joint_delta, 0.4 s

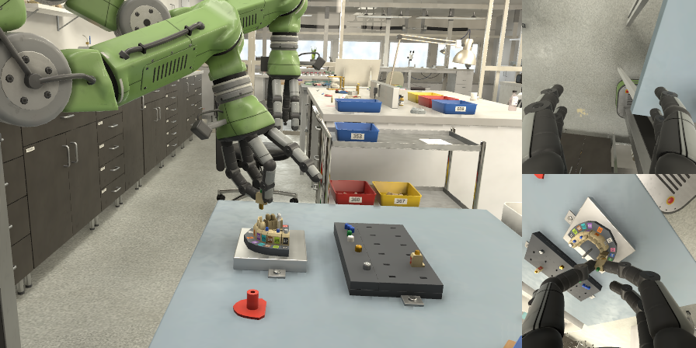R joints -44 -20 32 97 123 121 49, 383 0 88, 30 -8 -95, -59 77 -25, 9, tips 18 -25 147, 18 0 140, -18 8 146, -18 -99 132. L joints 20 -21 72 57 53 -139 123, 453 333 157, 0 0 -100, 0 -100 0, 126, tips 18 74 147, 18 -74 147, -18 -74 147, -18 74 147. Torso joints 845. Base. Camera 307 -755 298, 9 97 -24, 100 -9 2

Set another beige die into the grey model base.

R493509479490509479544491t500509498i500491495 L500499500501500500500500 B500500500
